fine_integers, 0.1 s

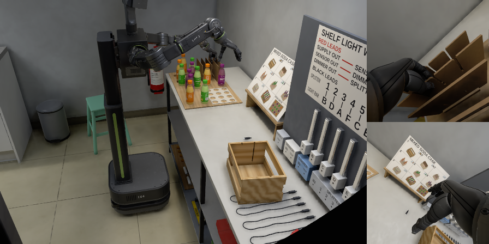R 499 -443 1252, 0 0 -100, 100 -1 0, 81, tips 13 -10 103, 18 89 104, 3 90 105, -11 90 102, -24 88 86. L 675 385 923, 0 0 -100, -100 -1 0, 0, tips 12 -34 105, 20 -46 105, 5 -46 106, -8 -34 53, -17 -33 48. Base. Camera -28 -1863 1806, 17 83 -52, 98 -21 -1
49943,-44270,125159,-22276,-22110,-8,8060,1256,-1037,10329,1774,8899,10427,332,8962,10528,-1054,8990,10218,-2364,8785,8575,67495,38520,92284,-22278,22149,3,0,1222,-3374,10484,2016,-4608,10516,499,-4561,10616,-820,-3356,5267,-1741,-3289,4757,0,0,0

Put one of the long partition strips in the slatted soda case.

49941,-44267,125161,-22277,-22110,-7,8060,1252,-1034,10329,1776,8898,10428,329,8961,10529,-1056,8989,10218,-2366,8784,8576,67489,38531,92350,-22284,22146,4,0,1330,-4634,10013,1896,-4102,10327,456,-3876,10277,-820,-3357,5048,-1767,-3292,4496,8,4,0
